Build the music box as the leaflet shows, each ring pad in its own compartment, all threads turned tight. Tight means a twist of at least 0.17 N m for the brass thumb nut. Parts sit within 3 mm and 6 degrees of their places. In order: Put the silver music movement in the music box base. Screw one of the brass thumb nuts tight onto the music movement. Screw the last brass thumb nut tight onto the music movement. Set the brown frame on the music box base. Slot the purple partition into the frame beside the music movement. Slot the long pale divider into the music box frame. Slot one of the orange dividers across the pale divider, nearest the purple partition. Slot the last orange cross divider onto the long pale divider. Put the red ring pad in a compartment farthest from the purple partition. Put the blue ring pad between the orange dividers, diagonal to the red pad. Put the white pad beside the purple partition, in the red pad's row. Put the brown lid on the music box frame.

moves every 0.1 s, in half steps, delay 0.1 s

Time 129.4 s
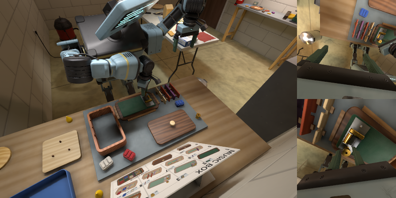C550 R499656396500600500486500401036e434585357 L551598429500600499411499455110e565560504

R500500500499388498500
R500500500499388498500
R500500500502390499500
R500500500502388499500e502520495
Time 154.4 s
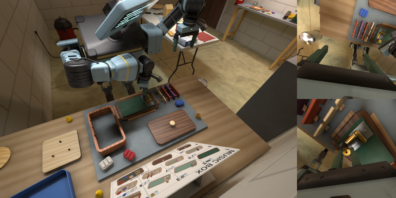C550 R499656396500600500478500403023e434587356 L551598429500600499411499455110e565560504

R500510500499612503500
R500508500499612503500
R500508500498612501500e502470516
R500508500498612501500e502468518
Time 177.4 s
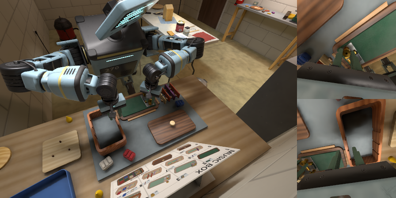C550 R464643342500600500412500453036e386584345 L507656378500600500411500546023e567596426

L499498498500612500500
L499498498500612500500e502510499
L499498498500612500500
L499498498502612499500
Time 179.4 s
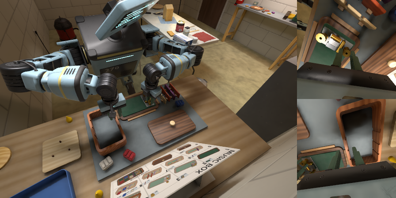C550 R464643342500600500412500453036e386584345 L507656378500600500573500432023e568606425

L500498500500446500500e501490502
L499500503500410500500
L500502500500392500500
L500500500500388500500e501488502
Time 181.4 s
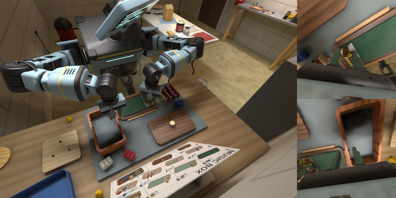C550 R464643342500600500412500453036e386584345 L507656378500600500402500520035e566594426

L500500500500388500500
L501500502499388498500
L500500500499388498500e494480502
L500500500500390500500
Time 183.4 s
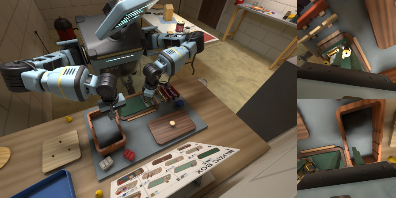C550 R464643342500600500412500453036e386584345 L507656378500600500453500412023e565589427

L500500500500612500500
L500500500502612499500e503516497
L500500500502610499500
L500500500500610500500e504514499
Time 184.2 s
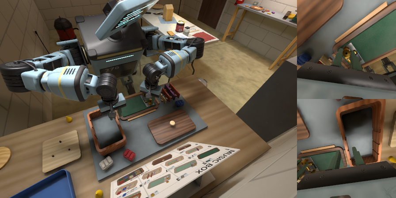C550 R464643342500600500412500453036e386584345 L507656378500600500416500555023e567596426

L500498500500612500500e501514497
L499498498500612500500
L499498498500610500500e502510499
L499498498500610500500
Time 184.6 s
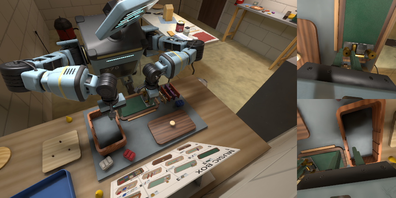C550 R464643342500600500412500453036e386584345 L507656378500600500475500597023e567598425

L499498498502612499500e502508499
L499498498502612499500
L499498498500612500500
L499498498500612500500e499508498
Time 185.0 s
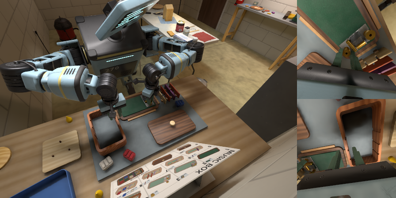C550 R464643342500600500412500453036e386584345 L507656378501600500554500584024e567601425

L501498497500612500500
L499498498500610500500
L499498498500612500500e499508498
L499498498500612500500
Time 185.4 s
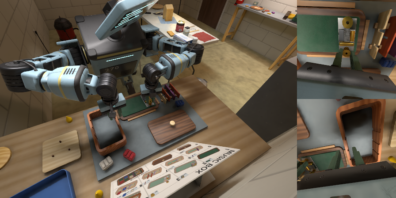C550 R464643342500600500412500453036e386584345 L507656378500600500599500517023e568604425

L499498498500612500500
L501498497500604500500e500502500
L499498498500564500500
L499498498500524500500
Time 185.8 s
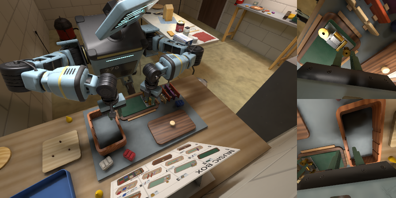C550 R464643342500600500412500453036e386584345 L507656378500600500580500440023e568605425

hold
hold
L499498498500494500512
L499498498500482500500
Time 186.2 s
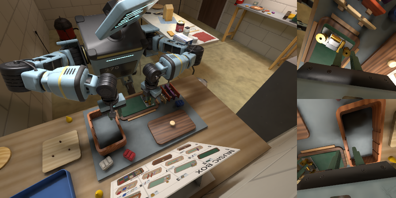C550 R464643342500600500412500453036e386584345 L507656378500600500573500432026e568605425

L500500500500448500500
L500502500500410500500
L500502500500392500500e501488502
L500500500500388500500
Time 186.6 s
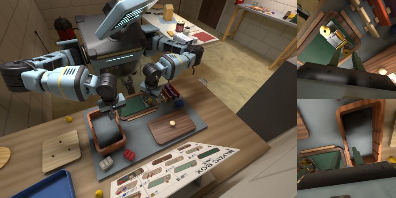C550 R464643342500600500412500453036e386584345 L507656377500600500593500463035e568605425

L500498500500388500500
L501500502500388500500e501492502
L501500502500388500500
L500500500500390500500e501486502
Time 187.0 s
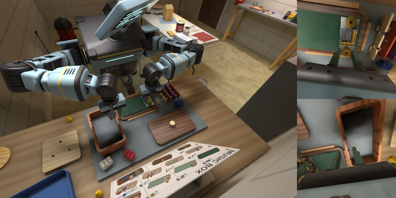C550 R464643342500600500412500453036e386584345 L507656378500600500590500544035e568603425

L499500498500390500500
L500500500499388498500e496484499
L500500500500388500500
L500498500498390501500
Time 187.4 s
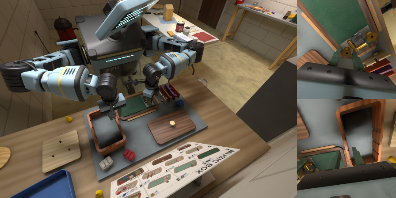C550 R464643342500600500412500453036e386584345 L507656378500600500528500596035e567600425

L501500502500388500500e499486503
L500500500500388500500
L500500500500388500500e496484501
L500502500500388500500
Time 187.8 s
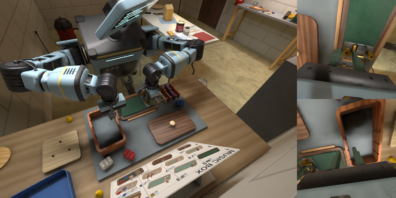C550 R464643342500600500412500453036e386584345 L507656378500600500448500586035e567597426

L500498500500390500500
L500498500500388500500e496484501
L500500500500388500500
L500500500500388500500e494478502
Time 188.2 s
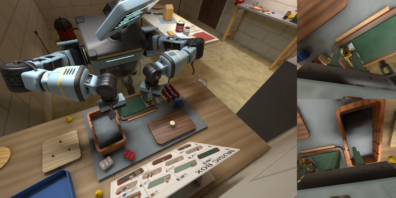C550 R464643342500600500412500453036e386584345 L507656378500600500402500520035e566594426

L500500500500388500500
L500498500499388498500
L500502500500388500500e494482502
L500500500498390501500
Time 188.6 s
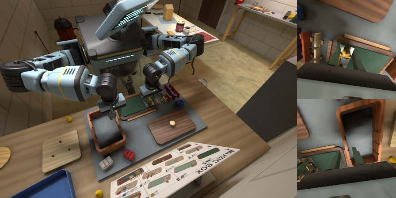C550 R464643342500600500412500453036e386584345 L507656378500600500426500433035e565589426

L500500500500388500500
L500500500500388500500e492478503
L500500500499388498500
L500498500499396498500
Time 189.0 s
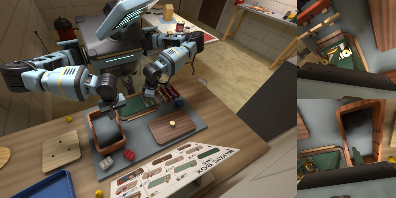C550 R464643342500600500412500453036e386584345 L507656378500600500490500401035e564586427

L500500500500436500500
hold
L500500500500496500500
hold
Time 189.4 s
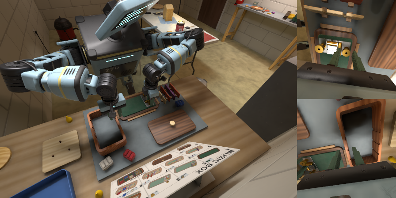C550 R464643342500600500412500453036e386584345 L507656377500600500538500408035e563584427

hold
L500500500500506500464
L500500500500516500500
L500500500500552500500e504506501
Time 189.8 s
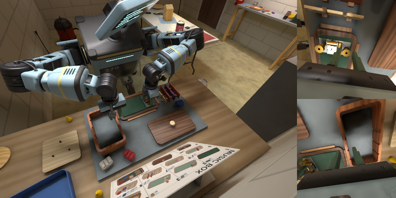C550 R464643342500600500412500453036e386584345 L507656378500600500536500407028e563584427

L502500499500590500500
L502500499501608502500
L502500499501612502500e508520499
L502500499500612500500
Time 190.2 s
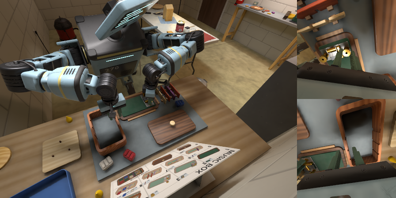C550 R464643342500600500412500453036e386584345 L507656378500600500482500402024e565587427

L502500499500610500500
L502500499500612500500e504514499
L502500499500612500500
L500500500500612500500
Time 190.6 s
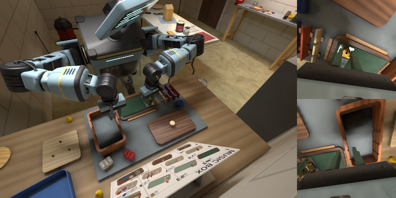C550 R464643342500600500412500453036e386584345 L507656378500600500415500447024e566591426

L499500498500612500500e501514496
L499500498500610500500
L499500498500612500500
L501500497500612500500e504516499
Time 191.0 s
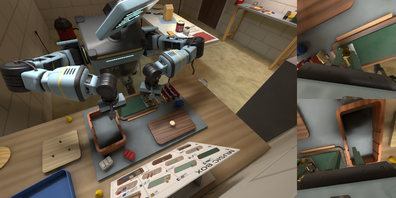C550 R464643342500600500412500453036e386584345 L507656378500600500404500527024e566595426

L499500498500610500500
L499500498500610500500e502508499
L499500498500612500500
L499500498500612500500
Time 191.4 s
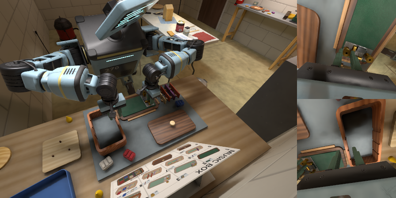C550 R464643342500600500412500453036e386584345 L507656378500600500454500589024e567598425

L499500498501612502500e502512499
L499500498501612502500
L499500498500612500500
L499500498500612500500e502508499
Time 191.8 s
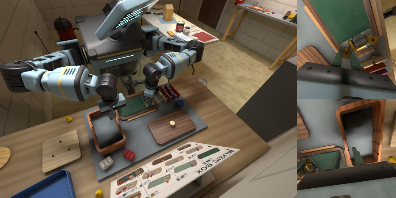C550 R464643342500600500412500453036e386584345 L507656378500600500545500589024e568602425

L499500498500612500500
L499500498500612500500
L499500498500612500500e499508498
L499500498500612500500
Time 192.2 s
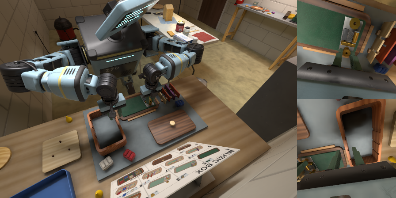C550 R464643342500600500412500453036e386585345 L507656378500600500593500537024e568603425

L499500498500612500500
L499500498500612500500e499506498
L499500498500604500500
L499500498500564500500
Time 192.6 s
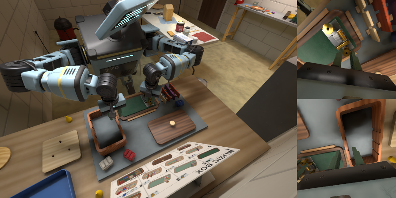C550 R464643342500600500412500453036e386585345 L507656378500600500585500448024e568605425

L499498498500524500500
hold
hold
L499498498498496501512
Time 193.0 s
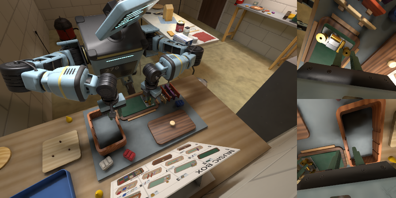C550 R464643342500600500412500453036e386584345 L507656378500600500573500432024e568606425

L499498498498484501500
L501498497500446500500
L501500497500408500500e498486501
L499500498500390500500
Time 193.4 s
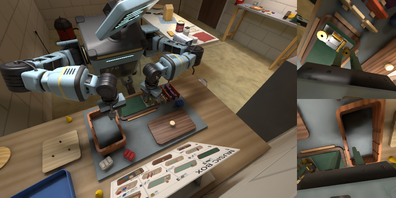C550 R464643342500600500412500453036e386584345 L507656378500600500584500446024e568606425

L500500500500388500500
L501502502500390500500e501490502
L501500502499388498500
L498498501499388498500
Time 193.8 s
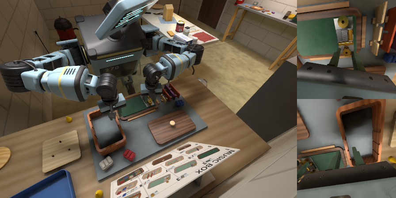C550 R464643342500600501412500453036e386585345 L508656377500600500594500534036e568602425

L498498501498390501500e498488501
L500500500498388501500
L502500499500388500500e497484503
L500502500500388500500
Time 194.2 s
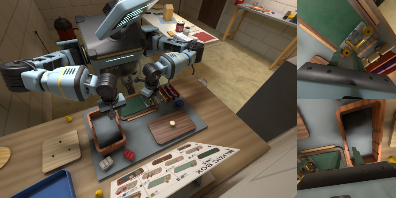C550 R464643342500600500412500453036e386584345 L507656378500600499547500588036e567601425

L500500500500390500500
L500500500500390500500e498490501
L500498500500388500500
L498500501500388500500e496482501
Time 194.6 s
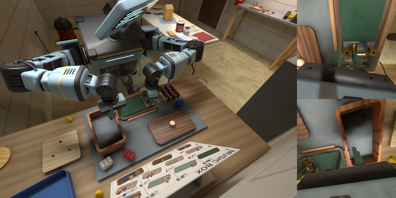C550 R464643342500600500412500453036e386584345 L508656378500600500467500594036e567598425

L500502500500390500500
L500498500500390500500
L501498502500388500500e499484504
L500500500500388500500
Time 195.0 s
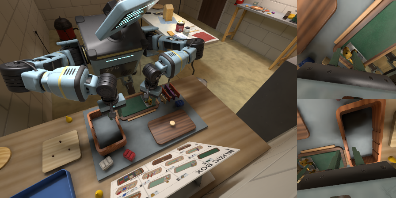C550 R464643342500600500412500453036e386584345 L507656378500600500408500539036e566596426

L500500500498388501500e497484503
L500500500500390500500
L500500500500388500500e494480502
L500500500500390500500
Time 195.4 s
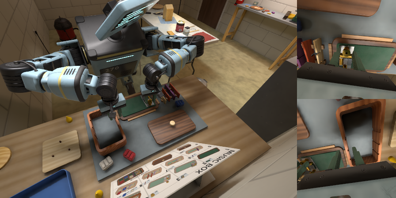C550 R464643342500600500412500453036e386584345 L507656378500600500409500458036e566592426

L500500500499390498500
L501502502500388500500e495480504
L500500500498388501500
L500498500499388498500
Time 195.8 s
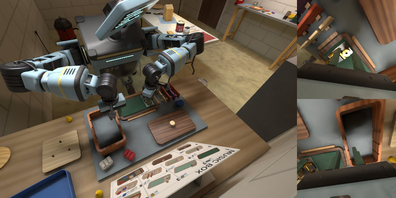C550 R464643342500600500412500453036e386584345 L507656378500600500479500402036e565587427

L500500500500396500500e492482501
L500500500500434500500
hold
hold
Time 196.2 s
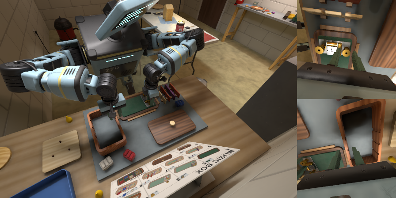C550 R464643342500600500412500453036e386584345 L507656378500600500537500407036e563584427

hold
L500500500500504500464
L500500500500516500500
L500500500500552500500
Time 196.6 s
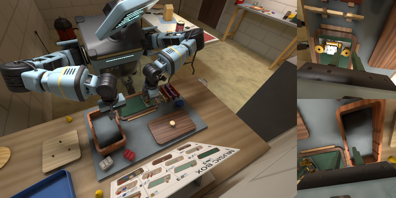C550 R464643342500600500412500453036e386584345 L507656378500600500538500407026e563584427

L500500500500590500500e506516498
L500500500501610502500
L500500500501612502500e506518498
L500502500500610500500
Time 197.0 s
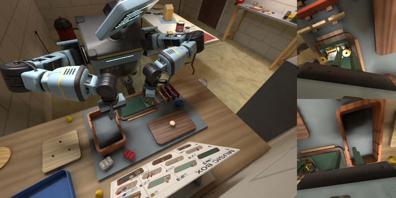C550 R464643342500600500412500453036e386584345 L507656378500600500471500404024e565589427

L500504500500610500500
L500504500500612500500e503516497
L500506500500612500500
L500508500502612499500
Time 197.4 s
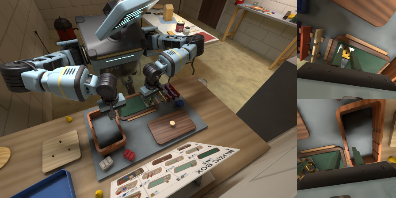C550 R464643342500600500412500453036e386584345 L507656378500600500410500456024e566592426

L500510500502612499500
L500510500502610499500e503518497
L500510500501612502500e501514497
L500510500503612501500e504516499
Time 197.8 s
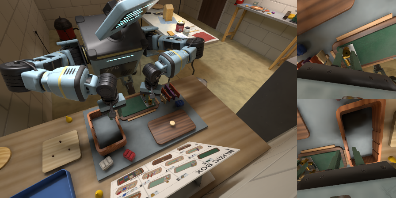C550 R464643342500600500412500453036e386584345 L507656378500600500404500526024e566595426

L500510500502612499500e501516496
L500508500500612500500e501514497
L502508499500612500500e501516497
L502508499500612500500e501516497
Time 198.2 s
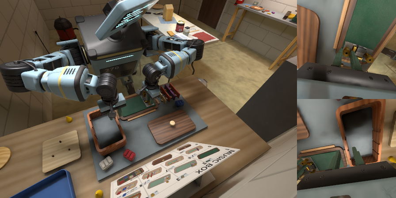C550 R464643342500600500412500453036e386584345 L507656378500600500455500589024e567597426

L502508499500612500500e501518497
L501508497500610500500e501516497
L501508497500610500500e499514498
L501508497500610500500e502514499
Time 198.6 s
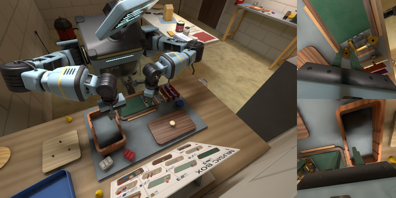C550 R464643342500600500412500453036e386585345 L507656378500600500545500589024e567601425

L501508497500612500500e502514499
L501508497500614500500e502514499
L501508497500612500500e502514499
L501508497500610500500e499510498
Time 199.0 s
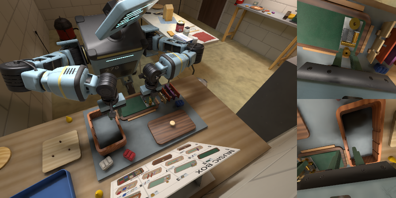C550 R464643342500600500412500453036e386584345 L507656378500600500593500536024e568603425

L501508497500612500500
L499508498500612500500
L499508498500606500500
L500506500500568500500
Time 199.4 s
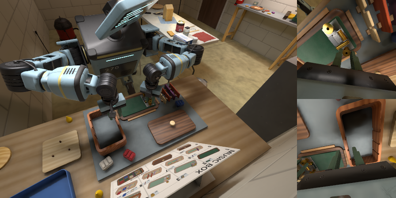C550 R464643342500600500412500453036e386584345 L507656378500600500590500457025e568605425

hold
hold
hold
L502504499500502500513
